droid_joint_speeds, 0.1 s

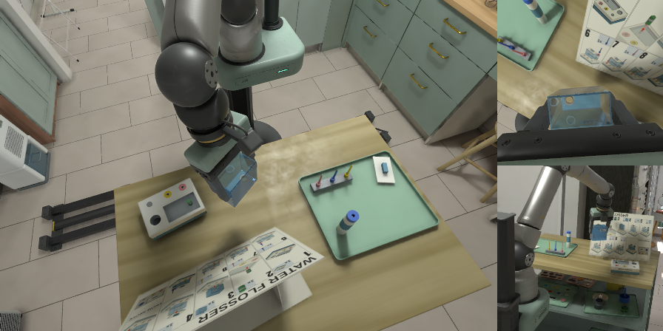R joints 16 27 -8 91 20 56 112, 589 -168 170, 21 15 -97, 57 -82 0, 76. Torso joints 503. Base. Camera 821 -197 605, -50 12 -86, 31 95 -5

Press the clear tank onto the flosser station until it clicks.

[0.27, 0.04, -0.18, 0.12, 0.15, -0.16, -0.01, 0.40, 0.000, 0.000, 0.000, 0.00]
